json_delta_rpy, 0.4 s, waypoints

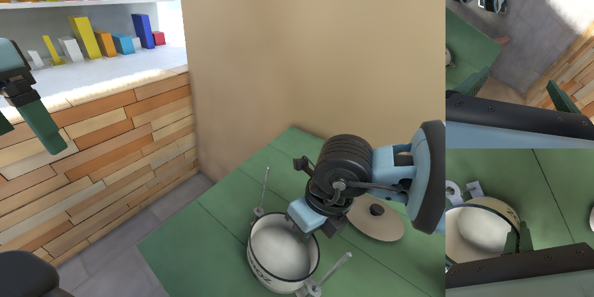R 474 -55 43, 0 0 -100, 74 -68 0, 3. L 327 376 288, 0 0 -100, 0 100 0, 110. Base. Head 22 40. Camera 221 32 449, 71 29 -64, 37 -93 0

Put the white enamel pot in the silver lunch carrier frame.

{"right": {"position": {"x": 0.2, "y": -0.1, "z": -7.0}, "rotation": {"roll": 0.2, "pitch": 0.1, "yaw": 0.0}, "grip": 0.00}, "left": {"position": {"x": -0.1, "y": 0.0, "z": 0.0}}, "base": {"forward": -0.2, "left": 0.0, "turn_left": 0.0}}
